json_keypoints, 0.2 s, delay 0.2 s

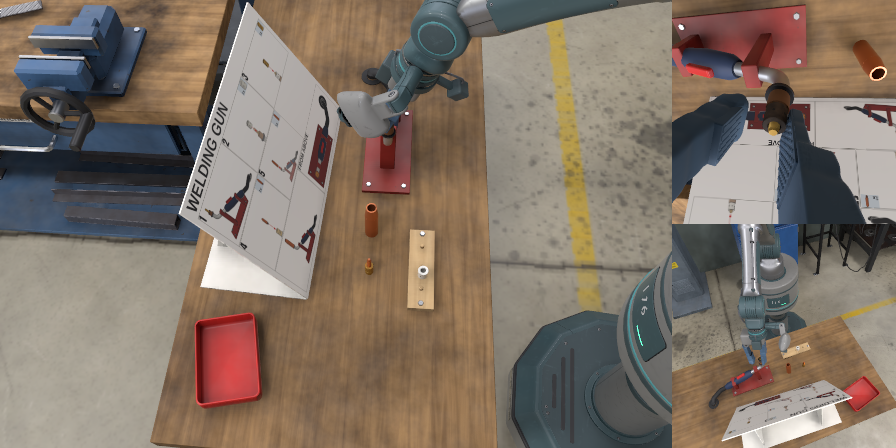R 651 -162 190, 33 -8 -94, 28 96 1, 30. Base. Camera 568 439 928, 14 -47 -87, -98 -19 -6
{"arm": {"points": [611.8, -152.3, 303.1, 643.9, -186.4, 189.8, 657.7, -138.2, 190.3]}, "base": [0.0, 0.0, 0.000]}

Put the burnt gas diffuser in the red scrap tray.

{"arm": {"points": [612.4, -152.0, 301.3, 645.8, -178.2, 187.9, 654.9, -146.3, 188.0]}, "base": [0.0, -0.1, 0.000]}
